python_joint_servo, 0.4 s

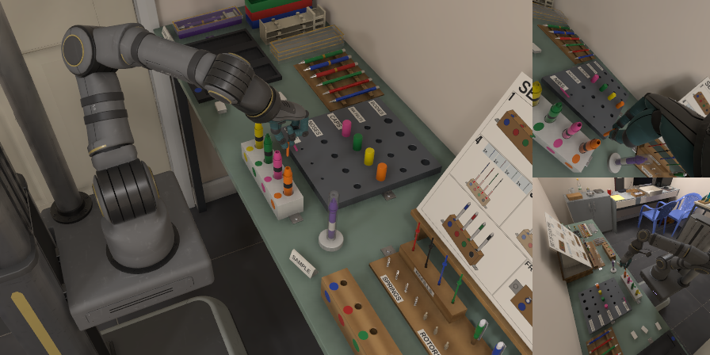R joints 89 -50 41 127 62 75 -61, 365 -53 152, 0 1 -100, 100 1 0, 0, tips 12 31 105, 14 44 106, 5 37 60. Torso joints 401. Base. Camera 57 -767 872, 24 65 -72, 92 -38 -4
arm.servo_j([1.556, -0.867, 0.719, 2.223, 1.090, 1.305, -1.066])
arm.gripper.move(0.000)
arm.move_thumb(0.012, 0.031, 0.105)
arm.move_index(0.014, 0.044, 0.106)
arm.move_middle(0.005, 0.037, 0.060)
torso.move(0.401)
base.move(0.000, 0.000, 0.000)

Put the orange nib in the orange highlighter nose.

arm.servo_j([1.564, -0.856, 0.704, 2.229, 1.077, 1.308, -1.090])
arm.move_thumb(0.014, 0.036, 0.104)
arm.move_index(0.014, 0.044, 0.105)
arm.move_middle(0.005, 0.037, 0.059)
torso.move(0.400)
